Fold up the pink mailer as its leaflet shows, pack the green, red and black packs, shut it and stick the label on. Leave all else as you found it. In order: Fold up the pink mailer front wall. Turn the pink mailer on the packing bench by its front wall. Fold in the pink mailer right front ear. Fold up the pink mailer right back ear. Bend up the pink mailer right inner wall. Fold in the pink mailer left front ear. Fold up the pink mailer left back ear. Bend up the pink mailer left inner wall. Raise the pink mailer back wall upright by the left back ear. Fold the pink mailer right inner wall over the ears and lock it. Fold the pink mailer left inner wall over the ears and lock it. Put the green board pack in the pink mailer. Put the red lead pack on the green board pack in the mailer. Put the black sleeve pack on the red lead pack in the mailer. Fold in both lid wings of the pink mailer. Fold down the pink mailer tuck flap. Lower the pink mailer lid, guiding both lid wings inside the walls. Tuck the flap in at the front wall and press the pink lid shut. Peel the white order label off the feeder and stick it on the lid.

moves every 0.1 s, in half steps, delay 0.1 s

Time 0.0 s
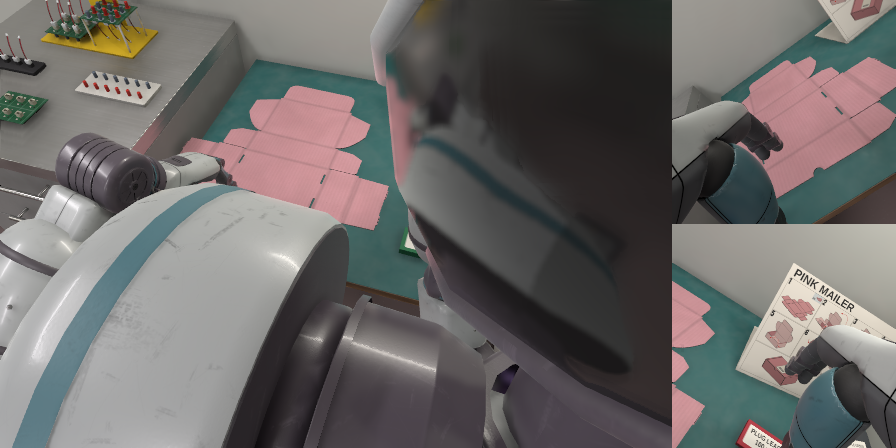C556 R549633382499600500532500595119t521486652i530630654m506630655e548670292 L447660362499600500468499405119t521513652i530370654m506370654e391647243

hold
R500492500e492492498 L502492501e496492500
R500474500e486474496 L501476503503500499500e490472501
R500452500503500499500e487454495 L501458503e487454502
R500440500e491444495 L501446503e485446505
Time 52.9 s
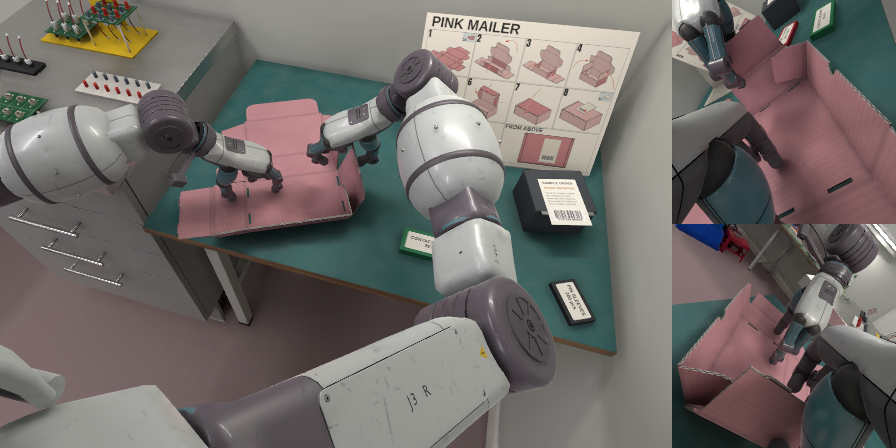C556 R505669401489597519401490493036t522519639i523596640m509554591e544617289 L458684394497599510403499475050t520491653i521395654m509446591e331631340

Rt504509499m499501512
Rt504510499m499500511
Rt505511498
Rt505512497
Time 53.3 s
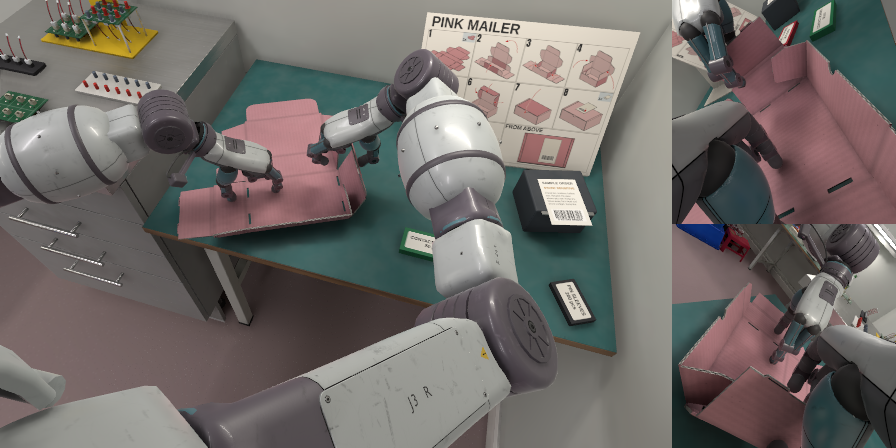C556 R505669401489597520401490493038t522518640i523596640m509556593e544617288 L458684394497599511403499475050t520491653i521395655m509446591e331632340

Rm499498510
R501516505t506513496
R524490510t506513496
R536458514490500508500t506513496m500498509
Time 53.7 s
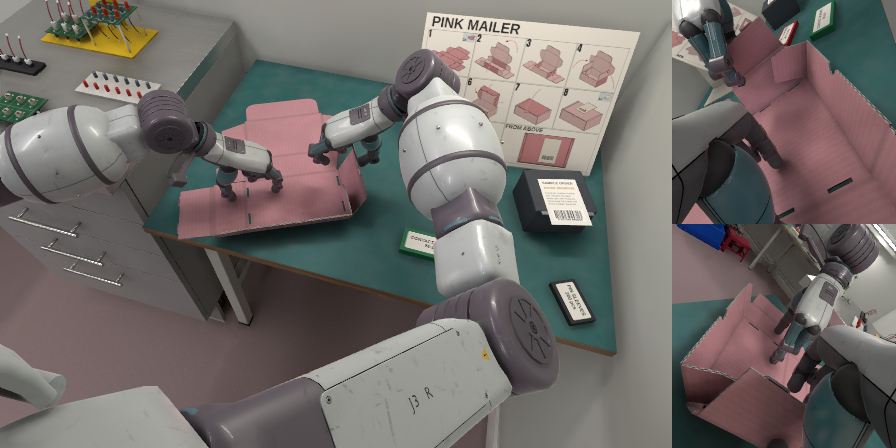C556 R507668401488597519401489492033t525522639i523596640m508554597e544616288 L458684394497599510403499475050t520491653i521395655m509446591e331632340

R528426515491498511500t503510497m500499507
R499420509492496509500t500504499m500499501
R463438499492494502500t499499500m500499495e501478522
R454466496t498495502m500500493e497488517
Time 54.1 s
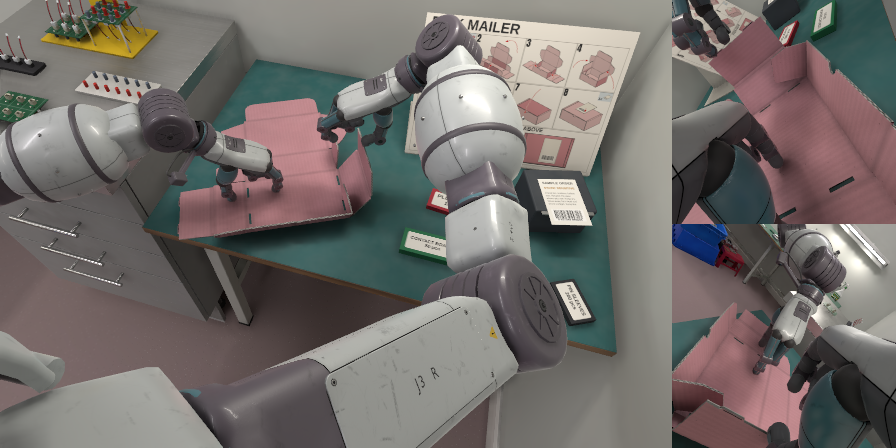C556 R507652403483597514402484490023t527530636i523596640m508553602e545611293 L458684394497599510403499475050t521491653i522395655m509446591e331632340

R473488498496498500500t497492502m501500494e497494510
Rt497492502m500501495
R502510501497500501500m500502496
hold
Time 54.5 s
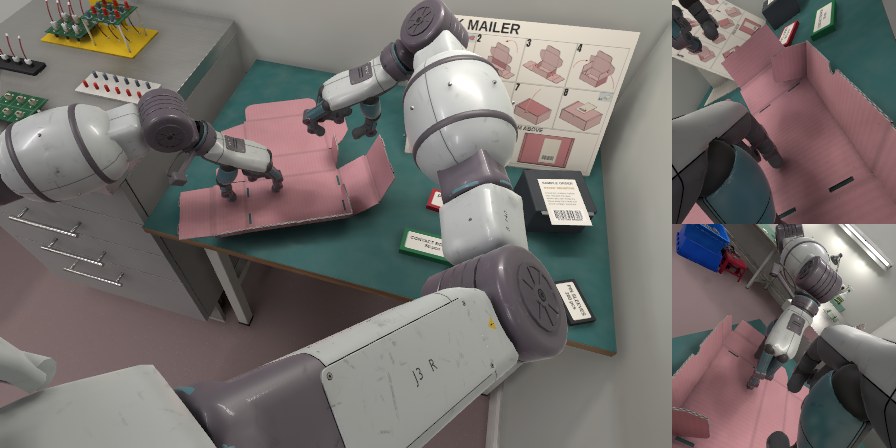C556 R503650402483598513402485490032t524522638i523596640m508554594e545610294 L458684394497599510403499475050t521491653i521395655m509446591e331631340

Rt499498501i500501501
R500506500t500493508i498508509
Rt503481514i498521514
Rt499473512i499528510
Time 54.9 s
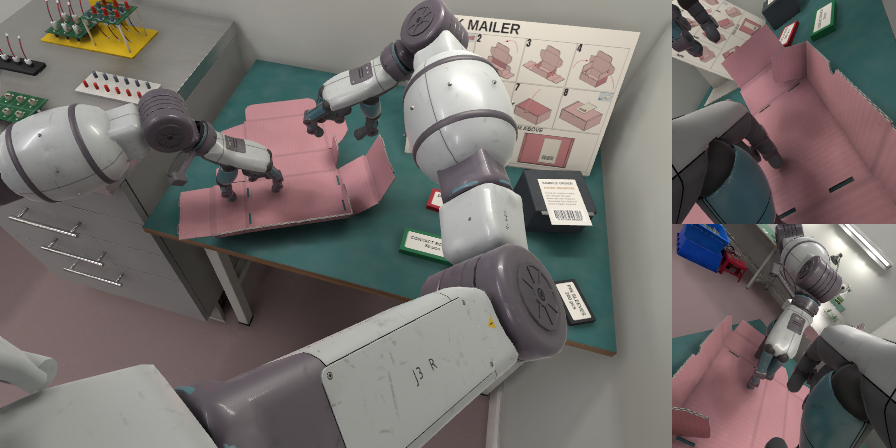C556 R503650402483598512402485490047t524513647i521606650m508555593e545610294 L458684394497599510403499475050t521491653i521395655m509446591e331631340

Rt496475506i500523503
Rt500484501
Rt499492499
hold
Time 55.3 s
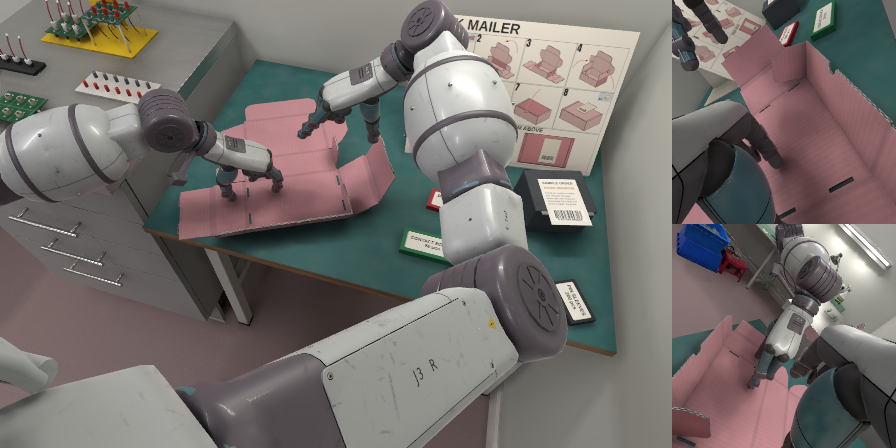C556 R503650402483598512402485490084t523487652i521630653m508555593e545610294 L458684394497599510403499475050t521491653i521395655m509446591e331631340

hold
Rt499504501i500497501 Li500497500m500500501
Rt499508501i500494502 Lt500502500i500496500
Rt499511501i500491502 Lt500503500i500495500m500500502
Rt500511500i500489501 Li500494500
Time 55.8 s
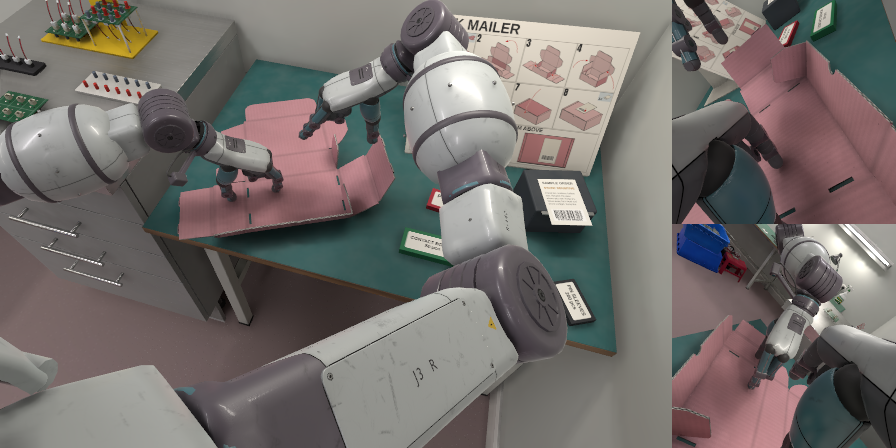C556 R503650402483598512402485490074t521495653i521623655m508555593e545610294 L458684394497599510403499475050t521491653i521395655m509446592e331631340

Rt500511500i500489500 Lt500504500i500494500
Rt500510500i500490500 Lt501505500i501494500
Rt500511500i500491500
Rt500511500i500490500 Lt501505500i500495500
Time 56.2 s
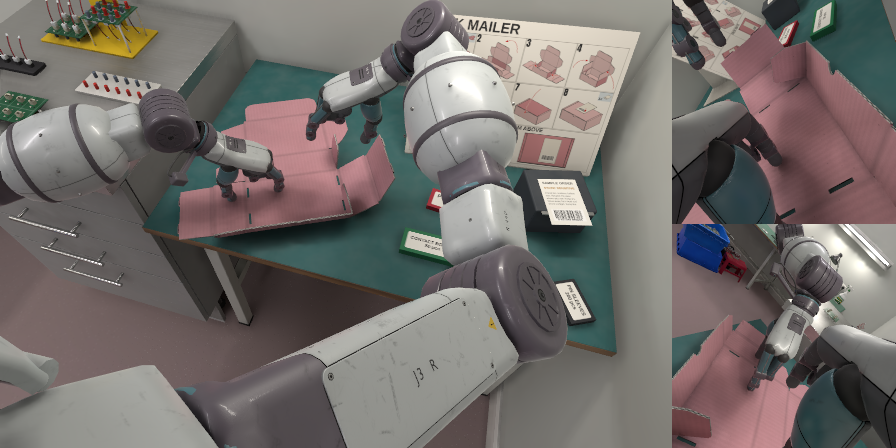C556 R504650402483598512402485490054t522508653i521610655m508555593e545610294 L458684394496599510403499475054t521492653i521390655m509446593e331631340

Rt500511500i500490500 Lt501506500i500496500
Rt500510500i500490500
Rt500509500i500490500 Lt502506499
Rt500509500i501489500 Lt501499500i500501500
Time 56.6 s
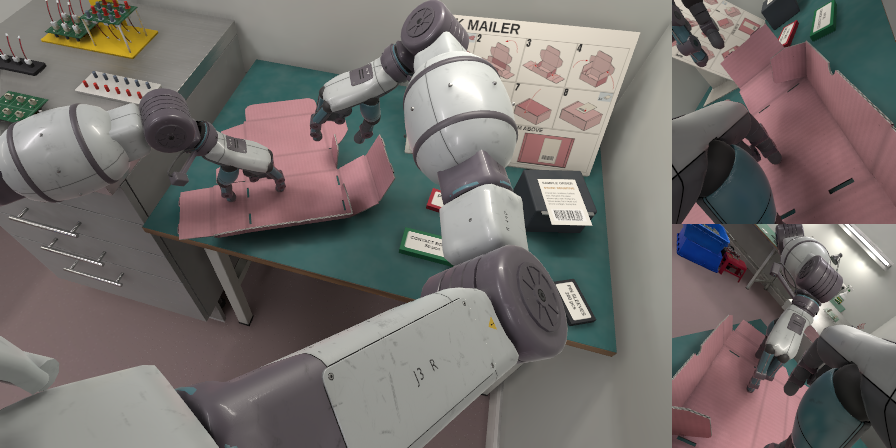C556 R504650402483598512402485490035t522520653i521597655m508555593e545610294 L459684394496599510403499475057t521494653i521387655m509446593e332631340

Rt500498500i500498500 Lt501492500i501508500m500500497
Rt500505499i500493499m500500498 Lt501485500i501514500m500501496
Rt500500499i500496500m500499500 Li501515501
Rt500504500i500496500m500500501 Lt501490501i501511501m500500496
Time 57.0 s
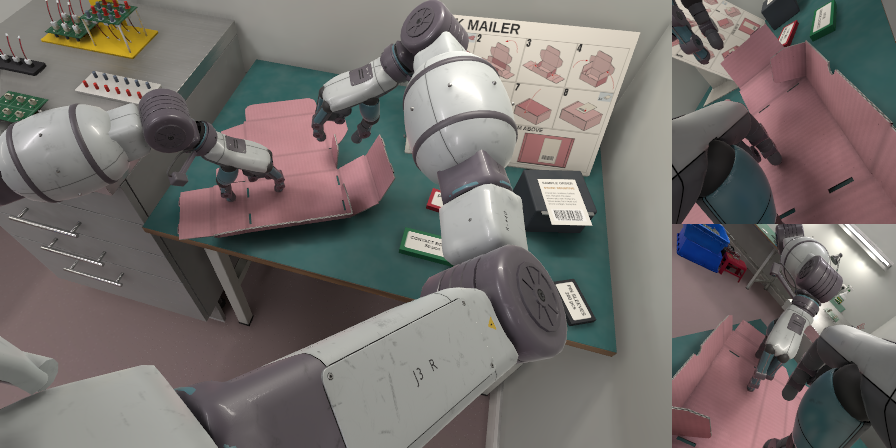C556 R503650402483598512402485490027t521525653i522589655m508554592e545610294 L458684394497599510403499475049t521489653i521393655m509446589e331631340

Rt500499500m500500501 Lt501497500i501504500m500500496
Rt500507500i501493499m500500499 Lt501501500i501501500m500500496
Rt500500501i500499500m500500501 Lt501502500i500499500m500500496
Rt500500501m500500501 Lt501503500i500498500m500499497
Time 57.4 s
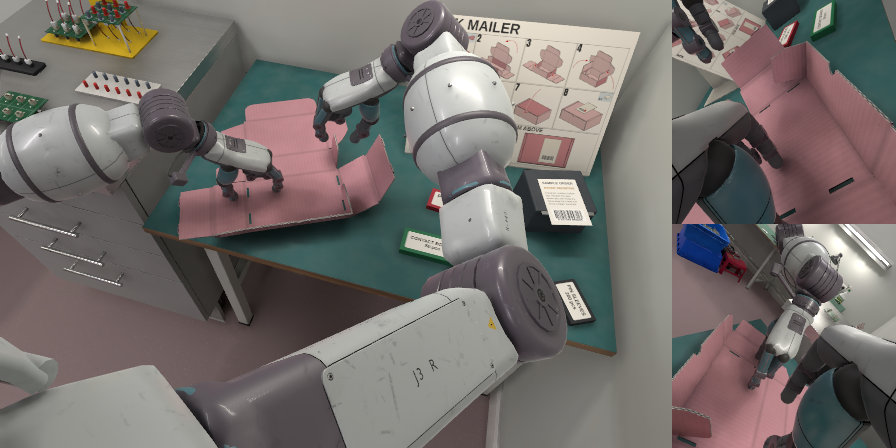C556 R503651402483598512402485490021t522528653i523585654m508554592e545610294 L458684394497599510403499475047t520488653i521395655m509446584e331631340

Rt500499500 Lt501504500i500497500m500499500
Rt500501500 Lm500500503
Ri500501500 Lt501505500i500496500m500500504
Rt500501500 Lm500500504
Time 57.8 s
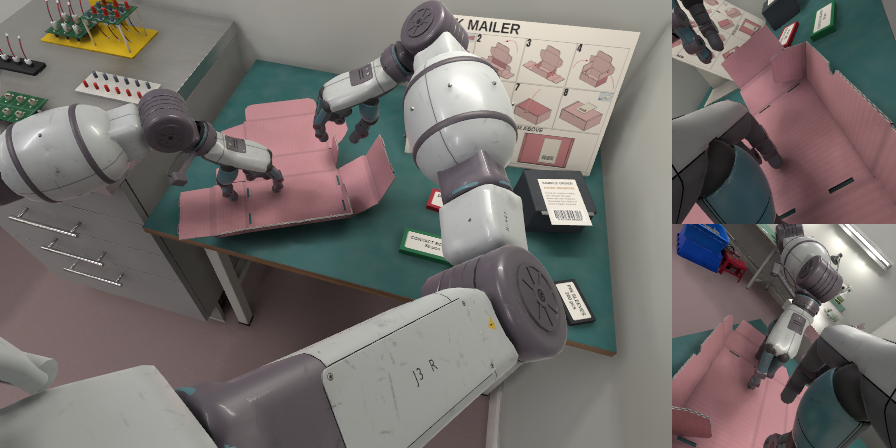C556 R503650402483598512402485490023t521527653i522588655m508554593e545610294 L458684394497599510403499475047t520488653i521395655m509446586e331631340

Lm500500503
Lm500500503
R495512501500498496500
R481532500497496489500
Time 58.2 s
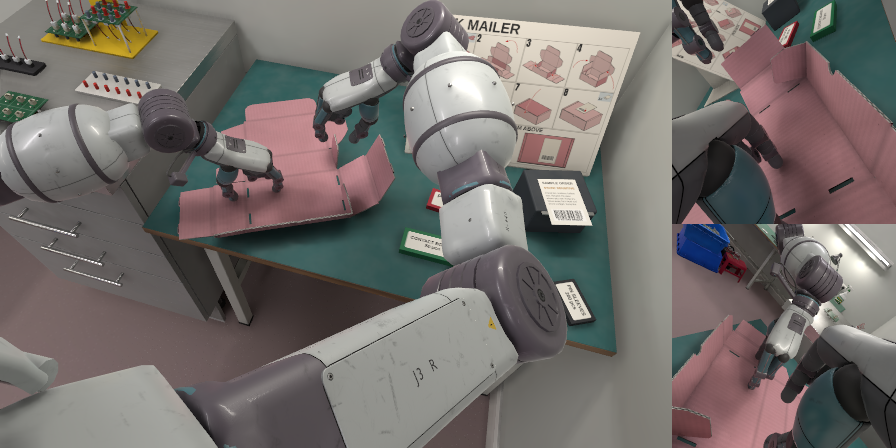C556 R503651402484598512402486489023t522528653i522588655m508554593e545610294 L458684394497599510403499475047t520488653i521395655m509446590e331631340

R472546500498494485500 Lt501505500m500500501
R472548500498494485500
R479544499498496487500 L493498500501496494500i500496500m500500501
R484542500499498490500 L486462496508490484500
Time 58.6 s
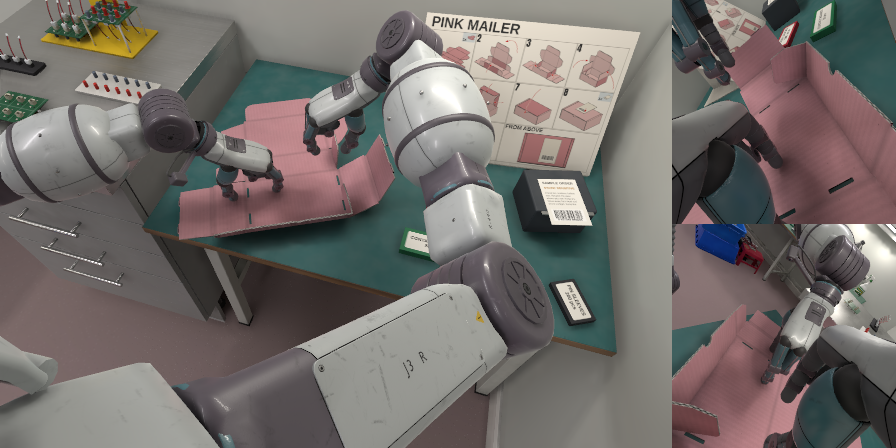C556 R498661402494599510401496486023t522528653i522588655m508554593e542612296 L458684394498599510403501474051t520490653i521392655m509446590e330632339

R489540498500498493500 L483426494514484473500t501502500i501500500m500500503
R492534498 L480408490516482470500t500503500i500498500m500500502
R495536497 L480422479516482470500t500502500
R498538499 L483442466515480472500
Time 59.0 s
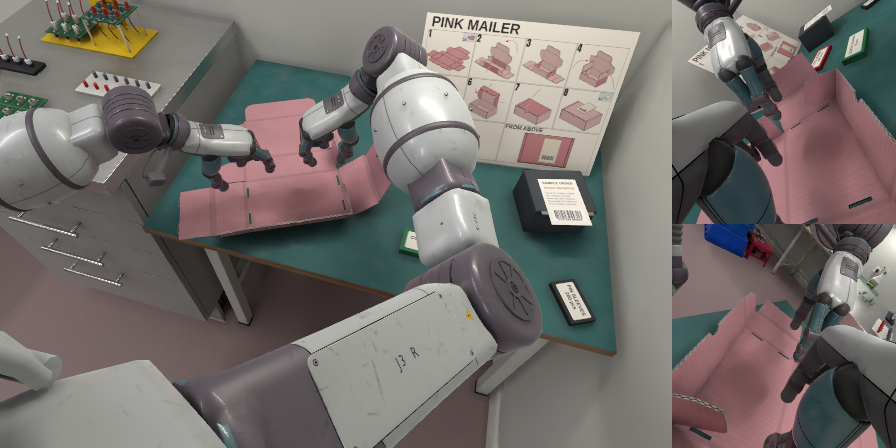C556 R497668401497599510401499485023t522528653i522588655m508554593e540614296 L455667393516596521409523464056t521494653i521390655m509446593e319635331

R500536500501500498500 L490464450514478476500
R503536499 L495482434513474478500
R501536498 L499496420515472479500
R499536497 L498502415515472479500
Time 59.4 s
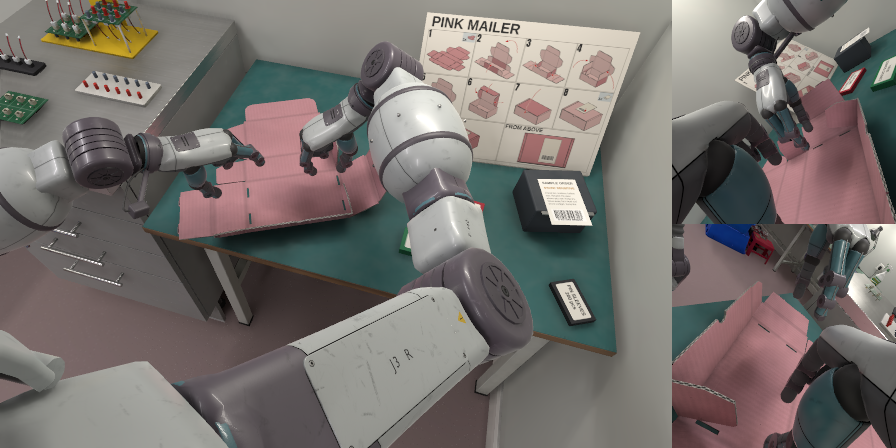C556 R497675402498599510401499485023t522528653i522588655m508554593e539617296 L455662381527590534422541453056t521494653i521389655m509446593e316648309

R498532499 L500502414515472479500
R500530500 L499504416515472479500
R500530500 L502518431516472481500
R501528498 L506540455515472483500
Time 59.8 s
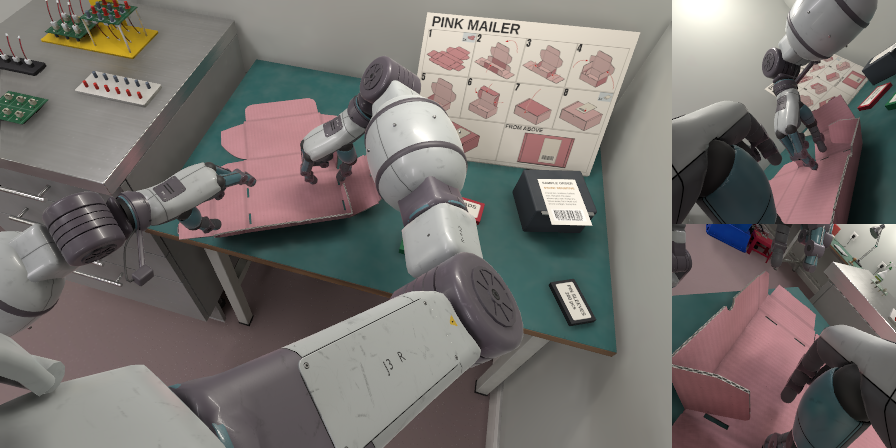C556 R497681402498599510401499485023t522528653i522588655m508554593e537619296 L455661365533581548439557445056t521494653i521389655m509446593e323662274

R501526498 L513558482512476488500
R500526500 L515570507507480492500e576518396
R502524501498500499500 L513556517505486496500
L507534511
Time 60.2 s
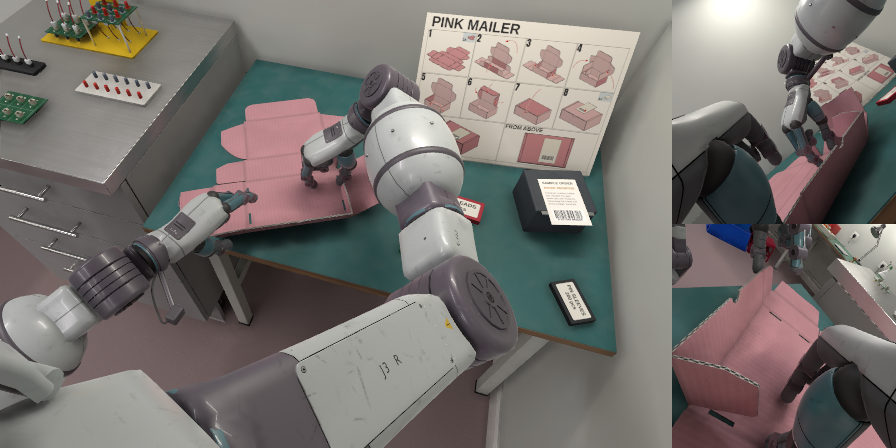C556 R497683401498599511401499485022t521528653i522588655m508554593e536619296 L458672364531576557451564441056t521494653i521389655m509446593e337666251

Rt500499500
hold
hold
hold
hold
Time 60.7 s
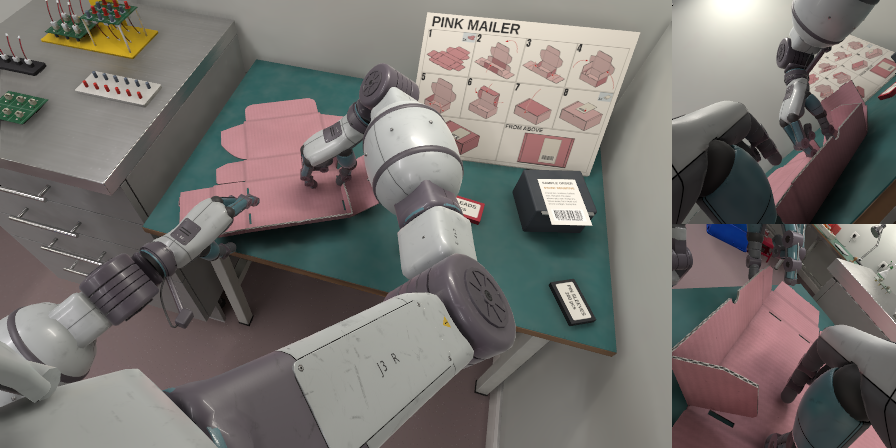C556 R496684401498599510401499485023t521528653i522588655m508554593e536619296 L458674365531576558452565441056t521494653i521389655m509446593e338667250

L505500508
Ri499501500
hold
hold
R502520501 L492500521495514504500
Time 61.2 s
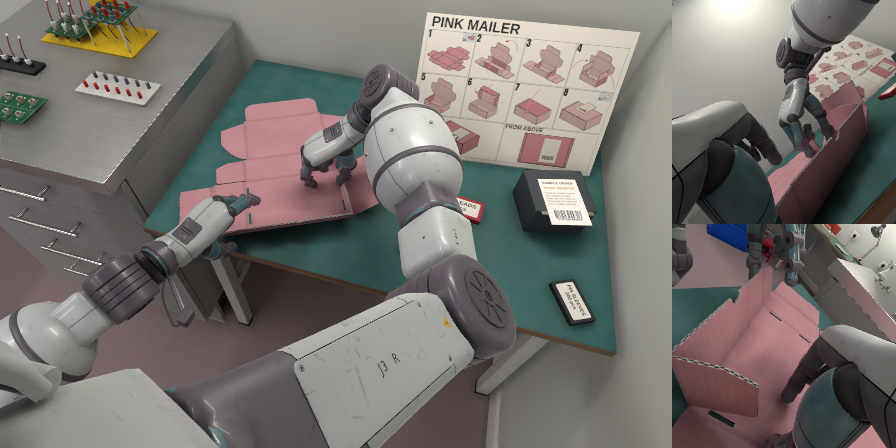C556 R497684401498599510401499485023t521528653i522588654m508554593e536619296 L458674365531576558452565441056t521494653i521389655m509446593e339667250

R502518501 L486500536492528509500
Rt500504500i500497500m500500498 L485500549490536513500
Rt501505499i501495499m500499496 L495500548489538514500
L511490548491538511500
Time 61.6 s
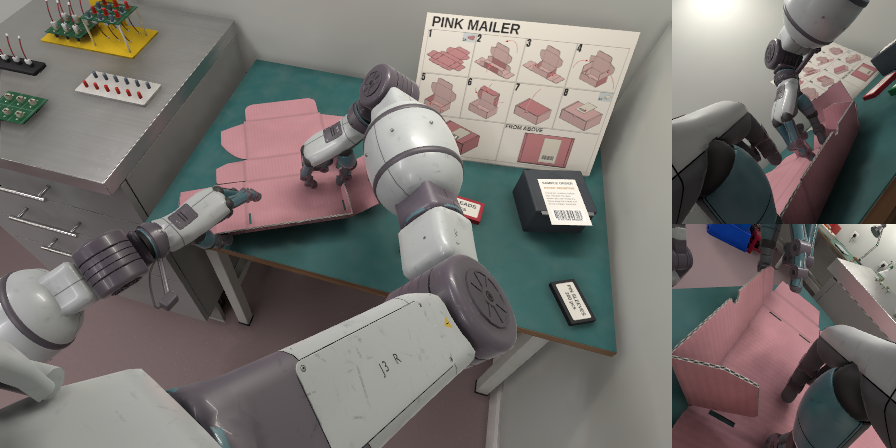C556 R496684401498599510401500485023t521528653i522588654m508554592e536619296 L456674371535580548437558449056t522495653i521389655m509446593e319659283

Rm500500496 L524482545493538508500e454426663
Rm500500496 L536480540496540507500e477428647
Rm500500496 L546480532497542505500e494426639
Rm500501497 L557486522497540505500e507424632
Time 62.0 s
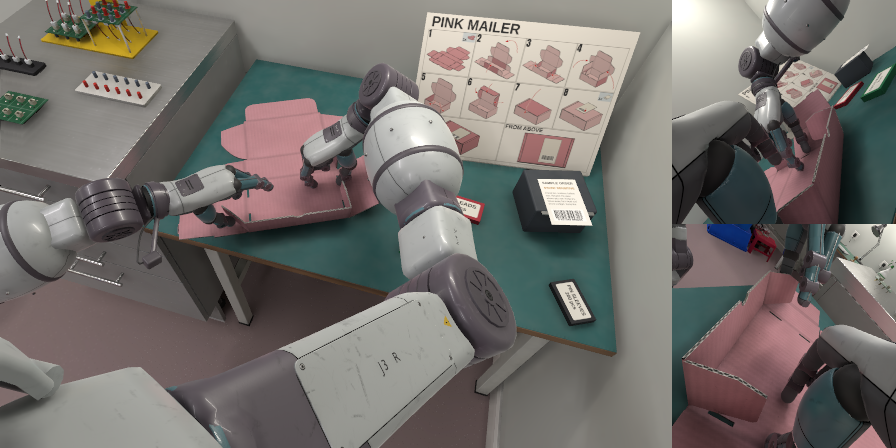C556 R497684401498599510401500485022t522528653i522588654m509554587e536619296 L462672378540584536421552466059t522497653i521389655m509446593e313645314

L563492512497540505500t499497501e522424623
Ri500496500 L565502497497540505500t499496501e529422615
L565508485498536503500e534422607
Rm500500501 L555516479496522502500
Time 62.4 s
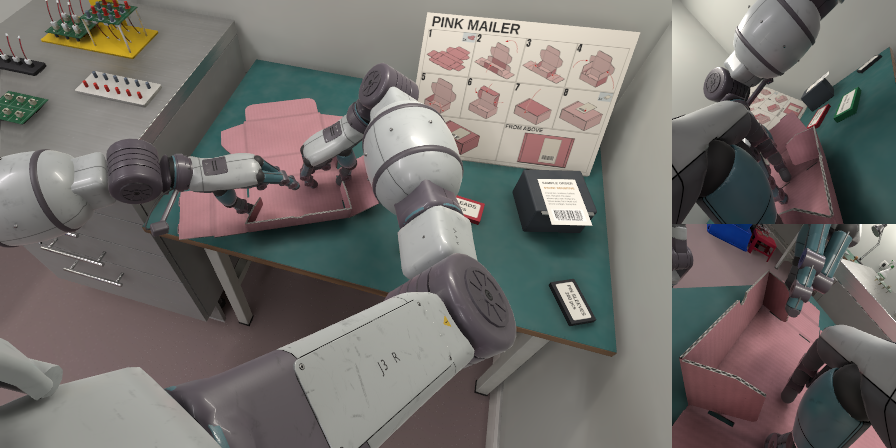C556 R497684401498599510401500485023t522528653i522587654m508555585e536619296 L474671378545586523413548489057t520495654i521389655m509446593e319630336

L542520476497510501500
L525516482t501498500
hold
Rm500500499 Lt502499499
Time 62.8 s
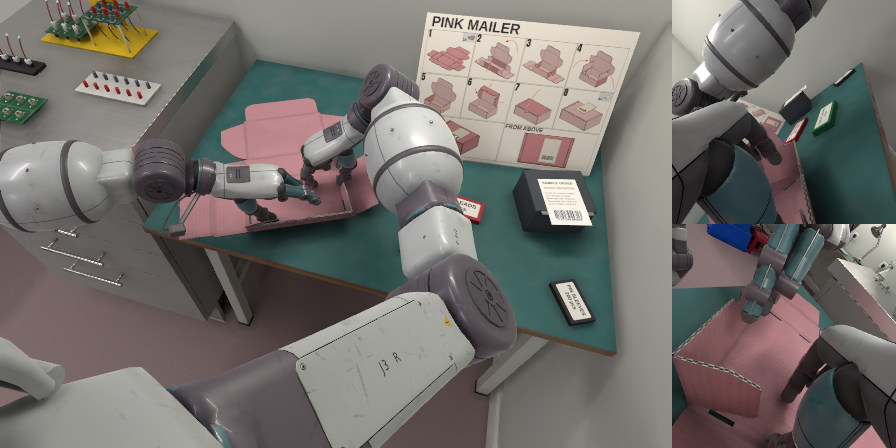C556 R497684401498599510401499485022t522528653i522587654m508555585e536619296 L481674374545587519412547494055t520493654i521389655m509446593e324630339

hold
hold
Rm500500499 Lt502501500
L500502500
Lt502501500
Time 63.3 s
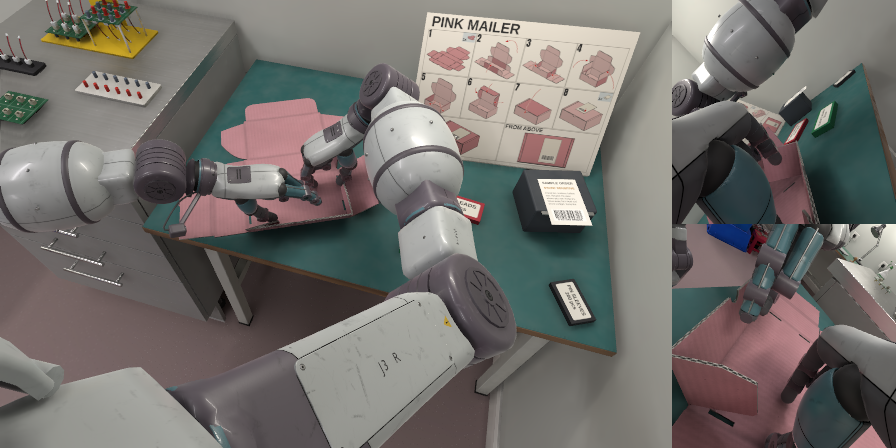C556 R497684401498599510401499485022t522528653i522587654m509555584e536619296 L481674374546587519412547494055t521493653i521389655m509446593e323630339

Rm500500499 L500504500t502501500
Lt502502500
hold
hold
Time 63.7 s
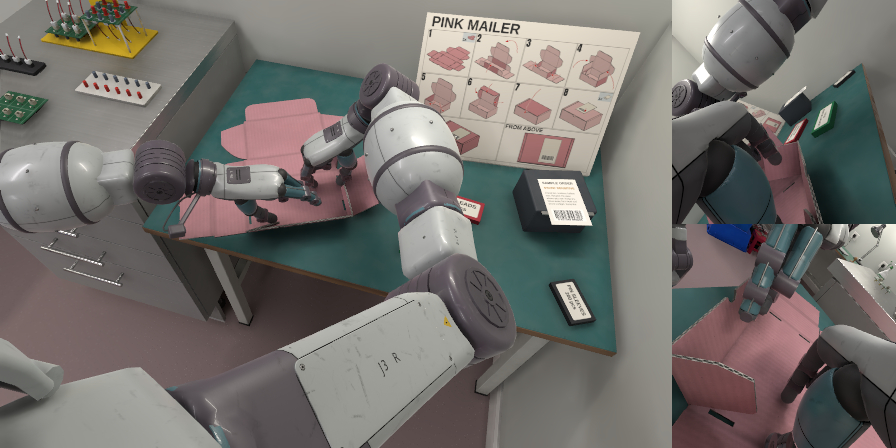C556 R497684401498599510401499485022t522528653i522587654m509555583e536619296 L481674374546587519412547494055t521493653i521389655m509446593e323630339

Lt503502501
L487498511500496500500t501496501i500502500
R501522498 L460488525498490499500t501493498i500505500
L439486531499482497500t500489491i500509496
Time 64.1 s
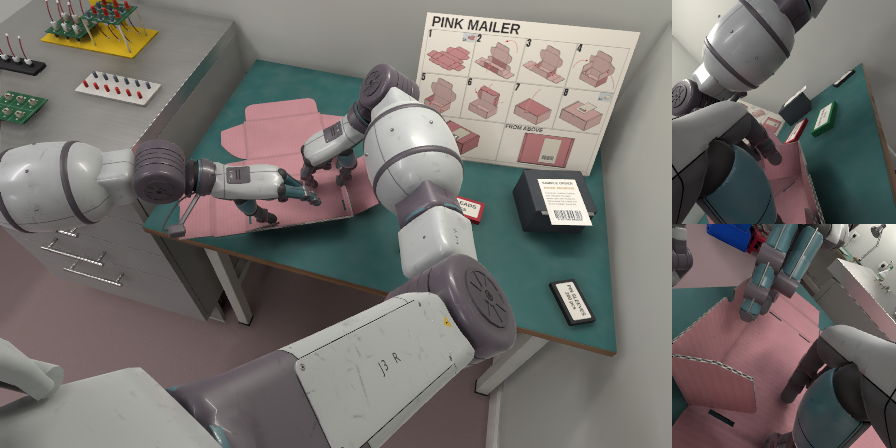C556 R497684401497599510401499485022t522528653i522587654m509555583e536619296 L479674375545587520412547493053t522492654i521390655m509446593e320630337

R500524500 L431492526500472496500t501490487i501510490
L432502527502476497500t500497494i501507490
L437508544502492501500t500500497i501504492
L444510567501506505500t501498495i501502495
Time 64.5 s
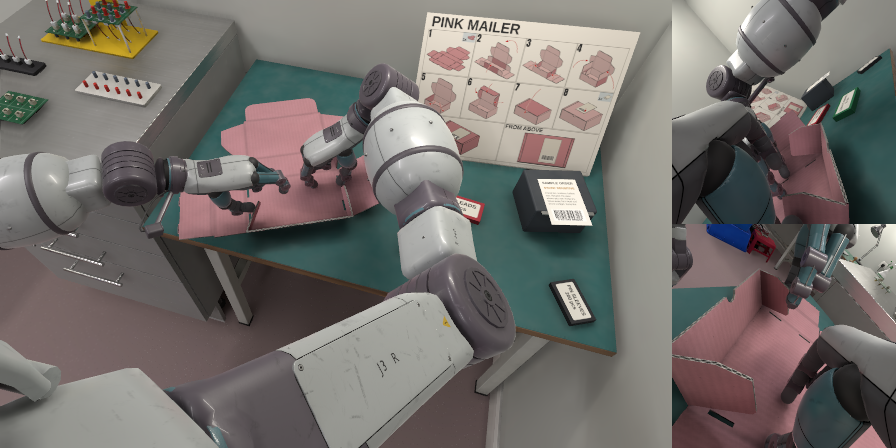C556 R496684401498599511401499485023t521527653i522587654m509555583e536620296 L465672381544586527415549480037t522482643i522402645m509446593e310634327

L444518578498510511500i501502495
L442524582497504517500t501498496i501501497
R503524499 L442526577495494525500
L446528568491486530500
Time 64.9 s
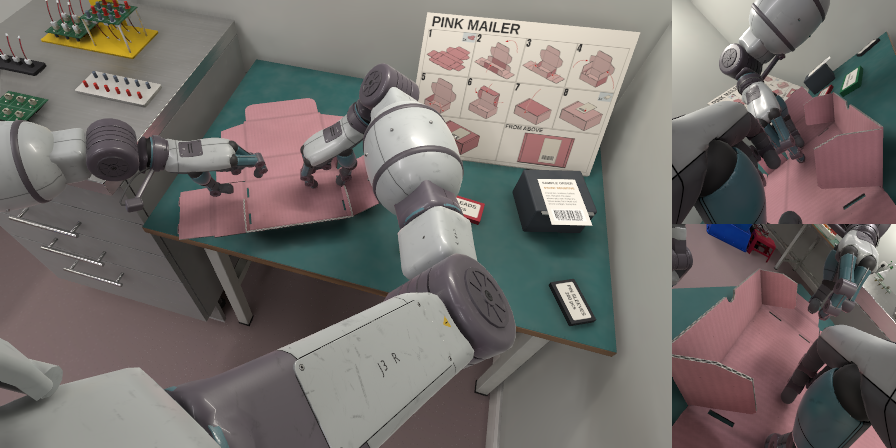C556 R496684401498599510401499485023t522528653i522587654m509555583e536619296 L452676396537590525410541483033t524479638i524405640m509446593e305617341

L448528564491482530500
L460530555495484525500
L477538538496488519500
L495540520
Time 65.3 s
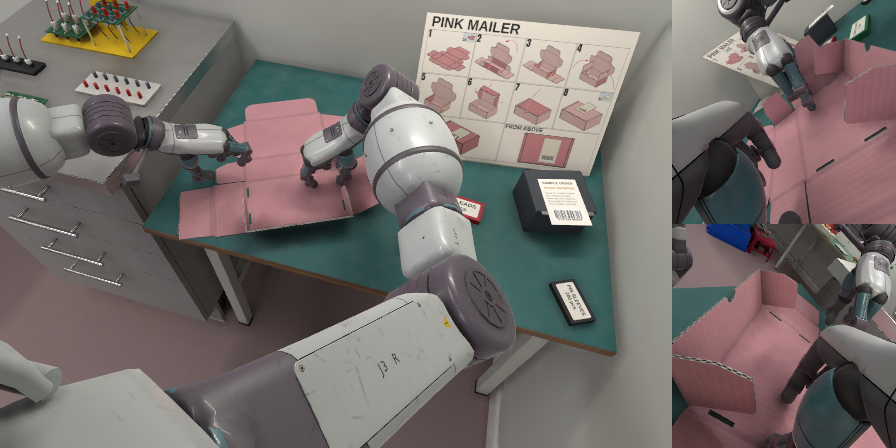C556 R496684401498599510401499485023t522528653i522587654m509555583e536619296 L441682408517596523407523471033t523479638i524405640m509446593e307617343

L505538510500498504500
L506528506
L505516503
hold
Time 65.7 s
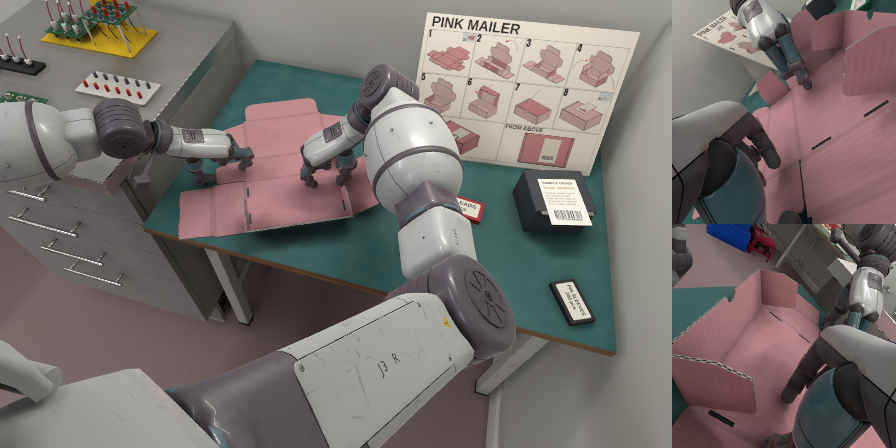C556 R496684401498599510401499485023t522528653i522587654m509555583e536619296 L441687409513597523407520470033t523479638i524405640m509446593e310618343

hold
hold
L509512505
L515514509t501502502
L521516512
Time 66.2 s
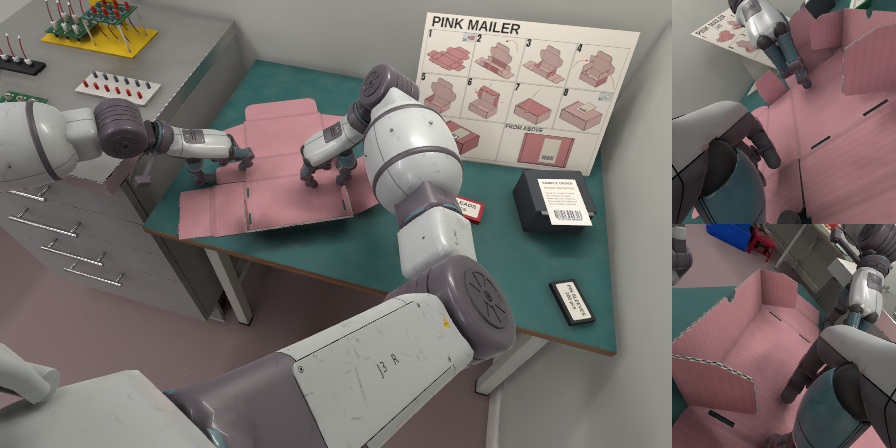C556 R496684401498599511401499485023t521528653i522587654m509555583e536619296 L442688410512597523407519470033t523479637i524405640m509446593e311618343

L521516512t500501502e516504508
L516510512
L513502510t499497501
L511492509502500492500t498496501
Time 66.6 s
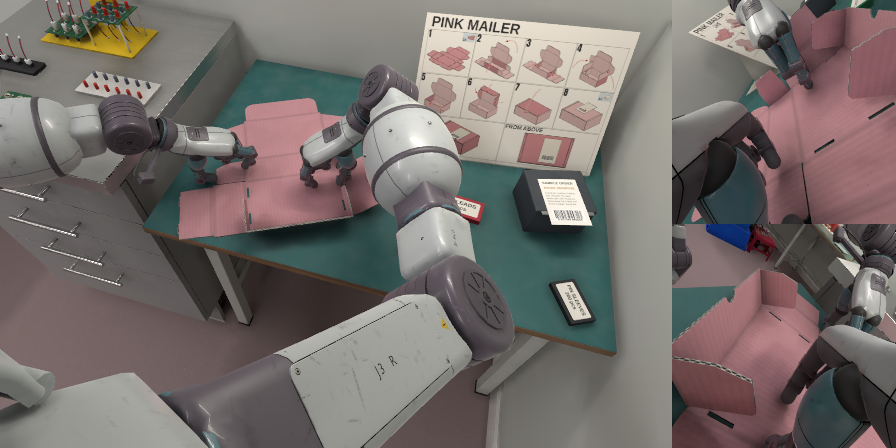C556 R496684401498599511401499485023t521527653i522586654m509555583e536620296 L443687410511597522406518469037t525483639i524405640m509446593e312617345

L512480507503500490500t498494500
L515466507507502485500t498493498
L522454506506502483500t498492497
L532454505508504479500t500492497
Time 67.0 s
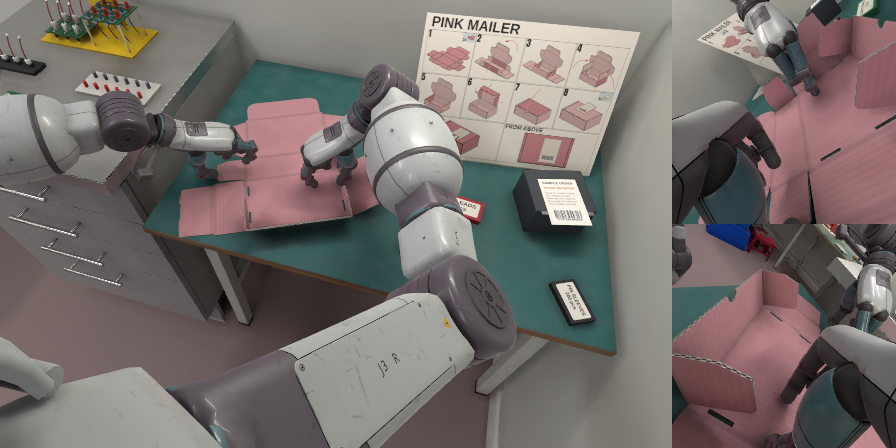C556 R497684402498599511401499485023t523527653i522586654m509555583e536620296 L444682411517595524408524471038t522484641i524405640m509446593e310616344

L544458505508504479500t500491497
L551476507505502484500t501493497
L561488511
L566504514
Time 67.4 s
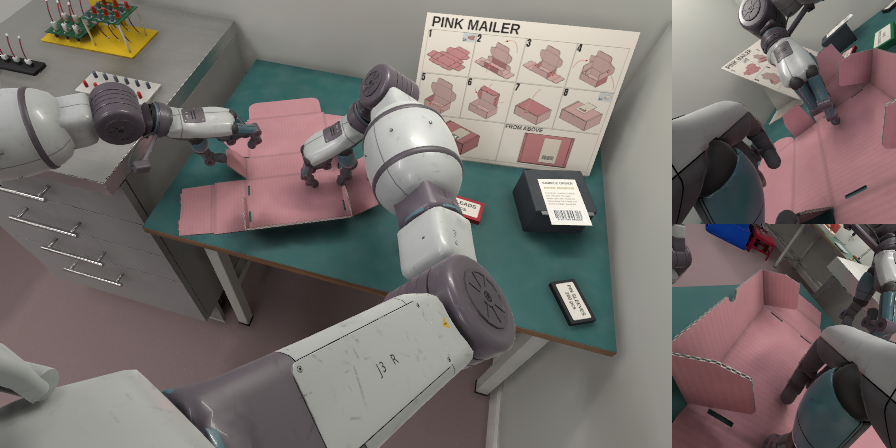C556 R497684402498599511401500485023t523527653i522586654m509555583e536620296 L452672412528592527410535473029t521475637i524405640m509446593e314617346

Rm500500499 L566512514t502500500
L558524512502500497500t501501501
L550538509t501502501
L539552509502500497500t500502501
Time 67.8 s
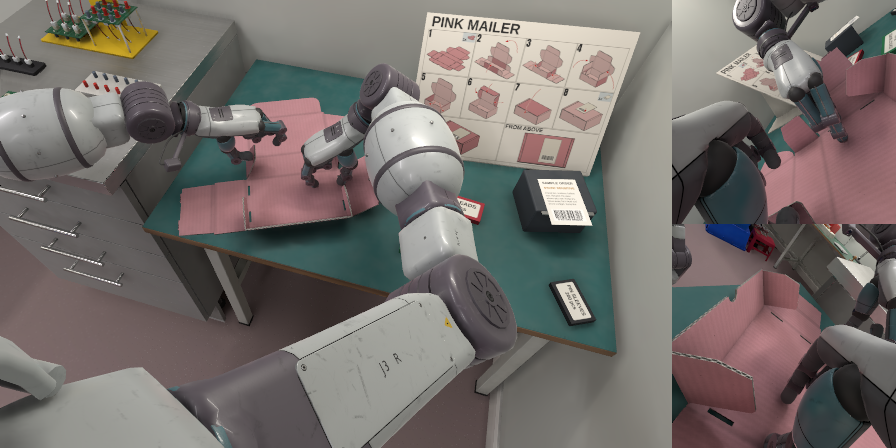C556 R497684402498599511401499485023t523527653i522586654m509555582e536620296 L465676415529592528411537474030t523476637i524405640m509446593e325621347

L528554508503500495500t499502501
L514538504t499503501
hold
hold
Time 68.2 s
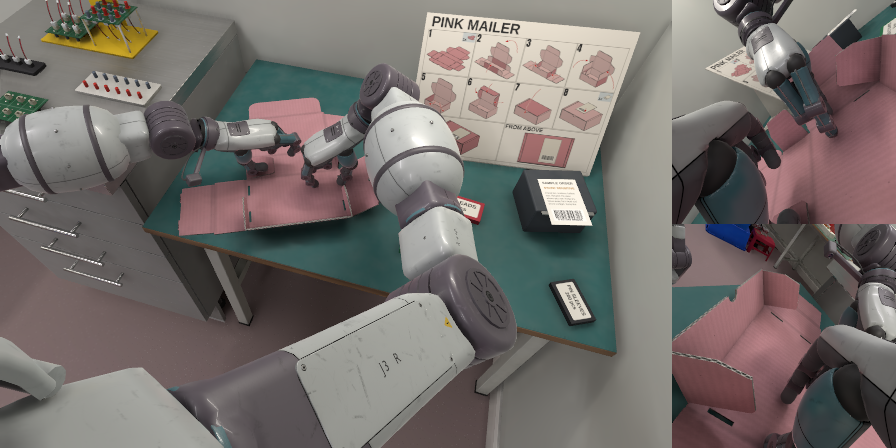C556 R497684402498599511401499485023t523527653i522586654m509555582e536620296 L470683415532590529411539475032t523478638i524405640m509446593e329624346

Lt500503501
L496502502
L471488499499500502500
L441470493498500503500
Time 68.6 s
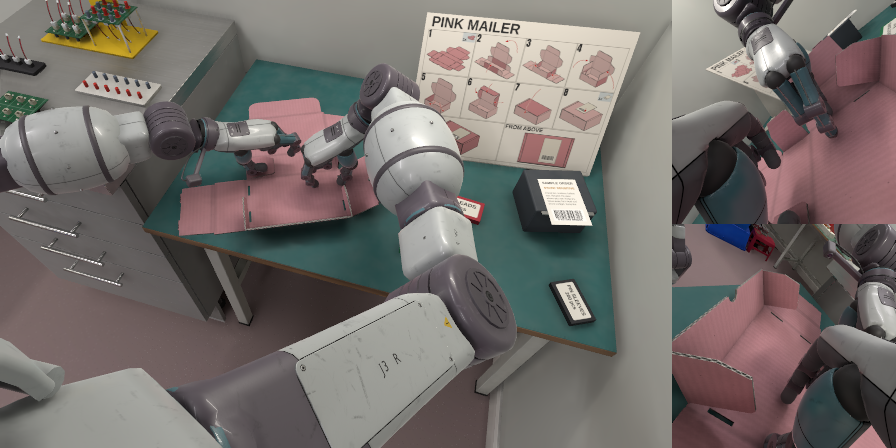C556 R497684402498599511401499485023t523527653i522586654m509555582e536620296 L468683415531591529411538474034t523479639i524405640m509446593e327624346

L427456489498500503500
L427454489497500505500e427460498
L429456490497500505500t501499499
L429460490496500507500
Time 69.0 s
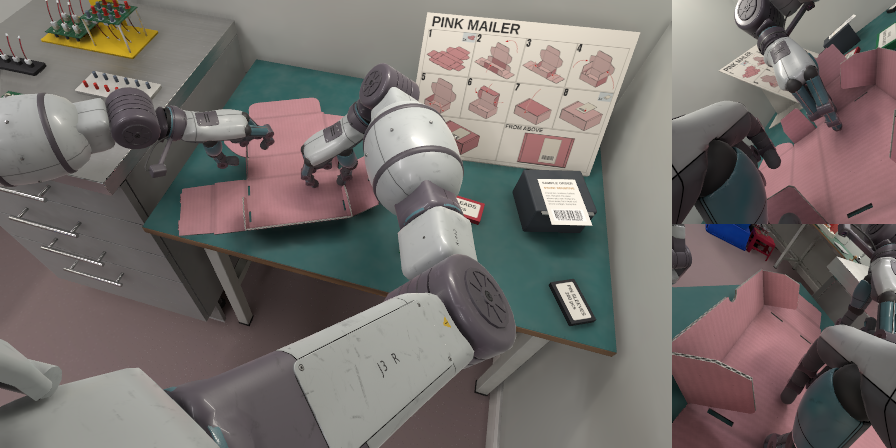C556 R497684402498599511401499485023t523527653i522586654m509555582e536619296 L452673412528592528410535474034t523480639i524405640m509446593e312617345

L430484488495498509500
L437512493494498510500
L461552495494498510500
L487574502496498511500
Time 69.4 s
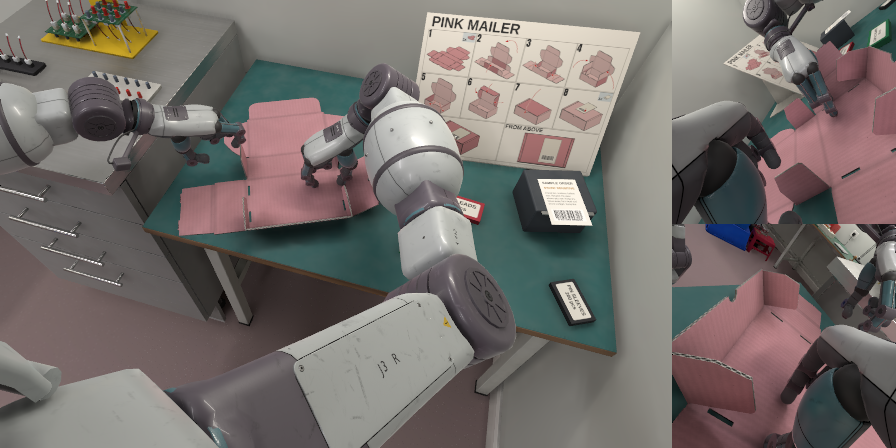C556 R497684402498599511401500485023t523527653i522586654m509555582e536619296 L439674410522594526409529471033t524479638i524405640m509446593e303613342

L502574504
L507552504498500503500
L505540503
L507534504
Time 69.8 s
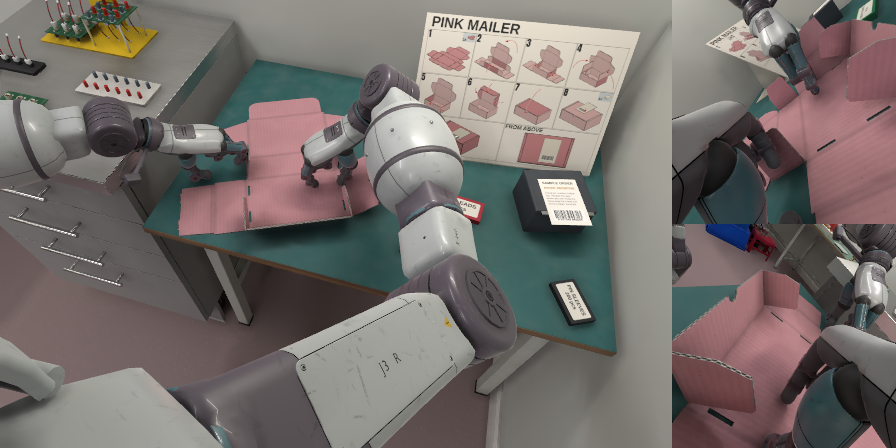C556 R497684402498599511401499485023t523527653i522586654m509555582e536619296 L439686410518595524408525470033t524479638i524405640m509446593e306617342

L505522503
L503514502
hold
Lt501502502
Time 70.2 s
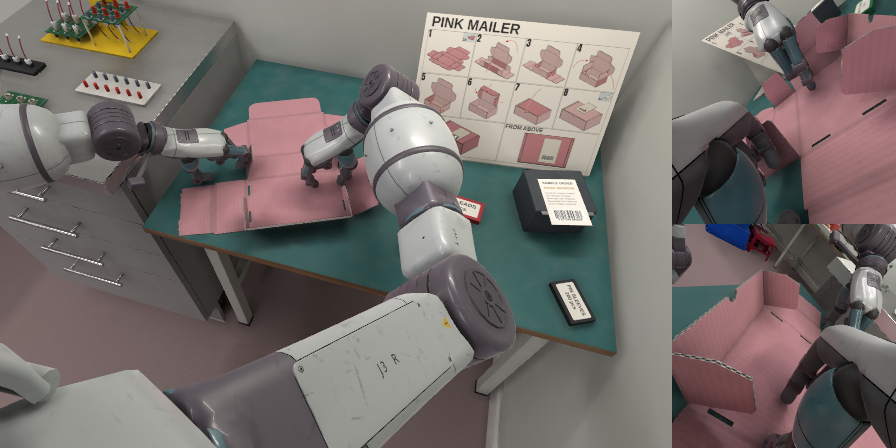C556 R497684402498599511401500485023t523527653i522586654m509555582e536619296 L440687410518595524408524470032t523478637i524405640m509446593e307617342

L505512503
L512512507501502498500i499500500
L519514511t501502502
L524516514501504498500t501502503
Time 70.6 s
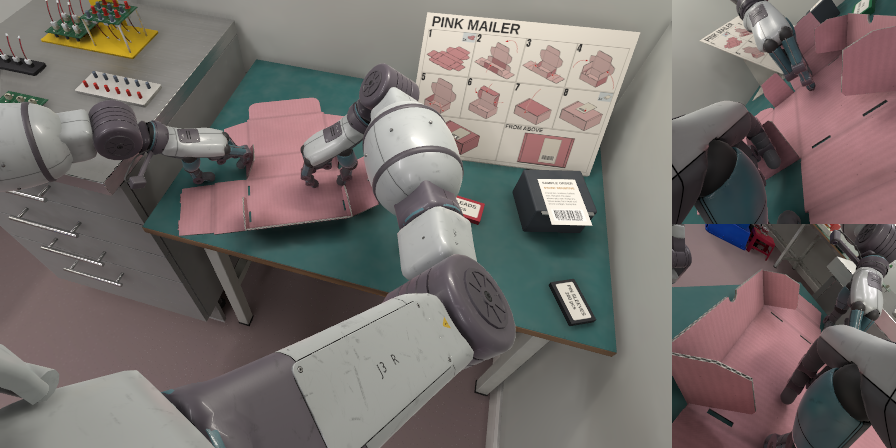C556 R497684402498599511401500485023t522527653i522586654m509555582e536619296 L441687411518595524407524471033t523479637i523405640m509446593e309617343

L524514514
L516508512501502498500
L506500506
L502488504500502496500
